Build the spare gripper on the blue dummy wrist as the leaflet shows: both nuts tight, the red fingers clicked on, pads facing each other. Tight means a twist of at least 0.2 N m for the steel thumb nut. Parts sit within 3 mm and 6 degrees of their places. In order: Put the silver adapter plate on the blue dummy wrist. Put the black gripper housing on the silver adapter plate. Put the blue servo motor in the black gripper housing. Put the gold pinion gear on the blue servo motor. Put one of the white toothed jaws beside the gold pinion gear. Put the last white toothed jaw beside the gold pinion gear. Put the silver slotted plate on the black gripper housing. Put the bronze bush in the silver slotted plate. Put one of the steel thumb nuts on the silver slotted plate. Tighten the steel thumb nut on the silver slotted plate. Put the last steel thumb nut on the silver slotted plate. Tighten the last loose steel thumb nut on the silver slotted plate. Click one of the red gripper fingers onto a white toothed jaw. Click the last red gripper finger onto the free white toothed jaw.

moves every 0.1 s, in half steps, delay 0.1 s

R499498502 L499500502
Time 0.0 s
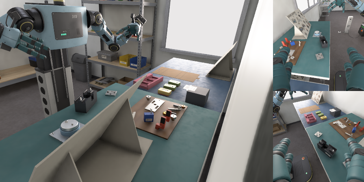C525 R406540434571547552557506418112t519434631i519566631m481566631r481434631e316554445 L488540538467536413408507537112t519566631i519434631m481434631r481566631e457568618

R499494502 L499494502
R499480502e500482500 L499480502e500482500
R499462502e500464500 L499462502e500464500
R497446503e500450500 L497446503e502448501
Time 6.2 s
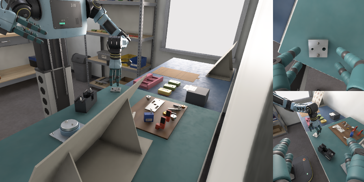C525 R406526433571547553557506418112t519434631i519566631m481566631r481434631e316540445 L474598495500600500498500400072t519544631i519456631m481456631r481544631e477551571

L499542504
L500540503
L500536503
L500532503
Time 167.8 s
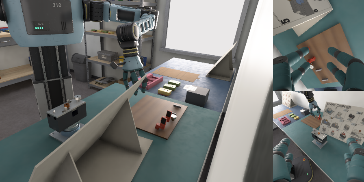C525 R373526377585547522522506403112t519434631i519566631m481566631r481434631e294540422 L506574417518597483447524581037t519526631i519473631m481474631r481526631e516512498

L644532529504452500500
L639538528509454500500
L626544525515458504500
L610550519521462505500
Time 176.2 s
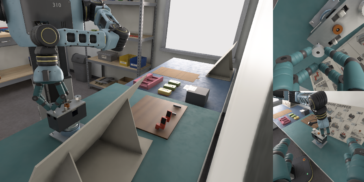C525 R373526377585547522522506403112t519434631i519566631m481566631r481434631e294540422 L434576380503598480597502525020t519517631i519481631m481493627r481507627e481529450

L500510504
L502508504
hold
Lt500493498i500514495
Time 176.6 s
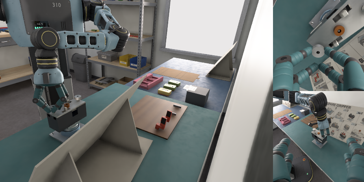C525 R373526377585547522522506403112t519434631i519566631m481566631r481434631e294540422 L434578380503598480597502525020t519517631i519481631m481493627r481507627e480530450

hold
hold
L497500504498528501500
L492500502498558501500
L488500504500594500500
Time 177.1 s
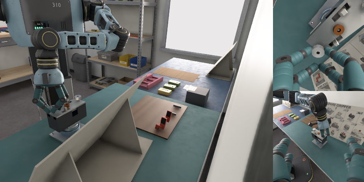C525 R373526377585547522522506403112t519434631i519566631m481566631r481434631e294540422 L434578380501598480599502517020t519517631i519481631m481493627r481507627e481530451

L485498505500616500500
L484498508500630500500
L484500512498636501500
L486500516498638501500
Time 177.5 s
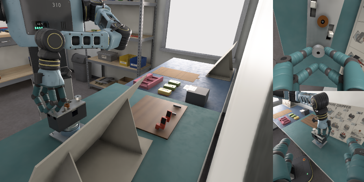C525 R373526377585547522522506403112t519434631i519566631m481566631r481434631e294540422 L431578380489598484587502451019t519517631i519482631m481493627r481507627e483528451

L489500519501638502500
L492498520500638500500
L495500522501638502500
L500500522500638500500
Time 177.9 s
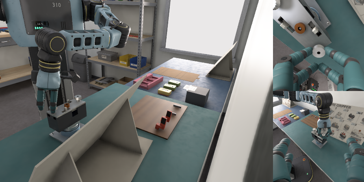C525 R373526377585547522522506403112t519434631i519566631m481566631r481434631e294540422 L429578383480598498522502403019t519518631i519482630m481493627r481507627e482525449

L503500523501638502500
L506500521500636500500i500511496
L511500522500636500500
L513500518500638500500
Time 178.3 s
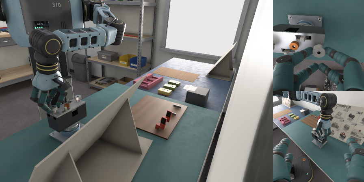C525 R373526377585547522522506403112t519434631i519566631m481566631r481434631e294540422 L430578386485598513444502417019t519518631i519483630m481493627r481507627e477522446

L517498516500638500500
L520500513500638500500
L520500508500638500500
L521500505500638500500
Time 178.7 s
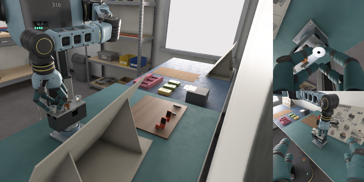C525 R373526377585547522522506403112t519434631i519566631m481566631r481434631e294540422 L432578388499598520401502485019t519518631i519483630m481493627r481507627e473519443

L521500501499636498500
L519500497499638498500
L517500494499638498500
L515500490501638497500e508490503
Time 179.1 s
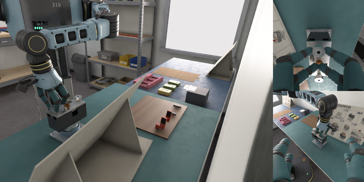C525 R373526377585547522522506403112t519434631i519566631m481566631r481434631e294540422 L436578387514598514422502563020t519518631i519482630m481493627r481507627e472516442

L512500488501638497500
L509500487500638500500
L505500487500634500500
L501500488500618500500
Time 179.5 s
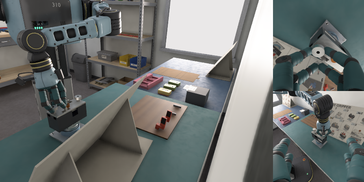C525 R373526377585547522522506403112t519434631i519566631m481566631r481434631e294540422 L437578384520598498503502600020t519517631i519481631m481493627r481507627e476513443

L500500491499598498500
L498500496499562498500
hold
L501500502498510501500
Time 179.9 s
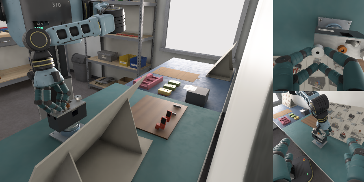C525 R373526377585547522522506403112t519434631i519566631m481566631r481434631e294540422 L437578382517598489544502590020t519517631i519481631m481493627r481507627e478511444

hold
Li500514495
L502500504500500500500
Lt500497499i500507498
L502500504500498500500t500501500i500499500m500499500r500499500
Lt500502500i500498500m500498500r500502500
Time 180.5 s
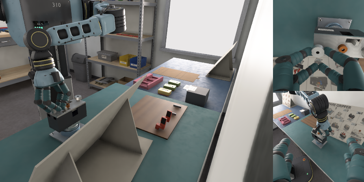C525 R373526377585547522522506403112t519434631i519566631m481566631r481434631e294540422 L437578382517598489546502589020t519517631i519481631m481493627r481507627e479511444

L502500504500496500500t500504500i500496500m500496500r500505500
L502500504500484500500t500505500i500496500m500495500
L502498508500458500500t500503500
L502498513500424500500t500502500i500501500m500493502r500507502
